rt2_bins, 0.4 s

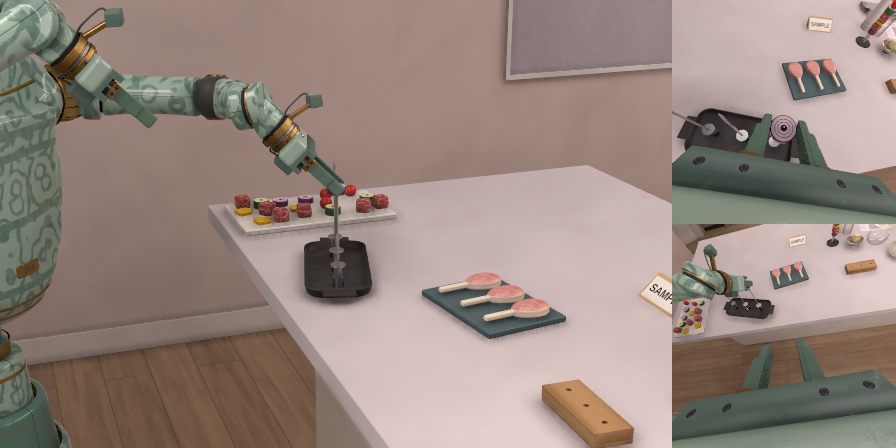R 525 -125 391, 48 52 -70, 74 -68 1, 34. L 674 238 201, 64 32 -70, 44 -90 0, 34. Base. Camera 1447 -1416 734, -40 86 -32, 91 42 -1

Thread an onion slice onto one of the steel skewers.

0 128 128 128 128 128 128 176 128 128 60 128 128 128 179 128 128 128
